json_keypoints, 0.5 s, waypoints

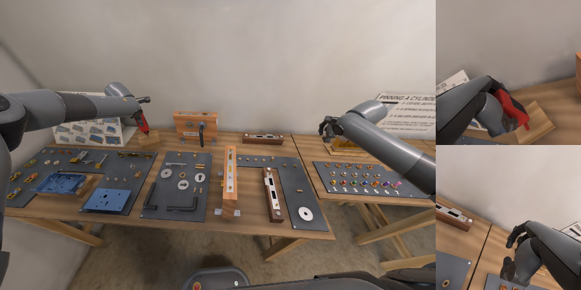R 588 -524 163, 0 0 -100, 92 -39 0, 8, tips 18 29 108, 25 63 109, 6 44 75, -13 40 66. L 775 342 167, 0 0 -100, -94 -35 0, 35, tips 16 -21 123, 26 -73 124, 6 -73 124, -13 -40 63. Base. Camera 131 -6 613, 70 -5 -71, -7 -100 0
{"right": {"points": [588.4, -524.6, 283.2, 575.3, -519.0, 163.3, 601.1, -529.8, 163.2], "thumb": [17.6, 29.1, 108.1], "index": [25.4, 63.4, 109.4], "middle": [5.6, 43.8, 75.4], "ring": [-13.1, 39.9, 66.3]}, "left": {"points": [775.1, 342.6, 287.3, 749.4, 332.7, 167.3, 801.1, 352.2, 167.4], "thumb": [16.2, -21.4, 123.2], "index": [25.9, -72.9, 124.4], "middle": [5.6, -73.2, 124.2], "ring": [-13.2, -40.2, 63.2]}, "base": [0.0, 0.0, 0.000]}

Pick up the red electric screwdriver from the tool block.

{"right": {"points": [588.0, -524.8, 283.3, 574.9, -519.0, 163.3, 601.1, -530.0, 163.3], "thumb": [17.7, 29.2, 108.1], "index": [25.5, 63.5, 109.4], "middle": [5.6, 43.7, 75.6], "ring": [-13.3, 40.0, 65.7]}, "left": {"points": [775.4, 343.4, 295.3, 756.6, 336.1, 175.3, 794.2, 350.2, 175.3], "thumb": [22.5, -67.6, 102.3], "index": [23.9, -46.9, 116.4], "middle": [5.6, -48.1, 114.2], "ring": [-13.2, -41.2, 57.4]}, "base": [0.2, 0.0, 0.000]}
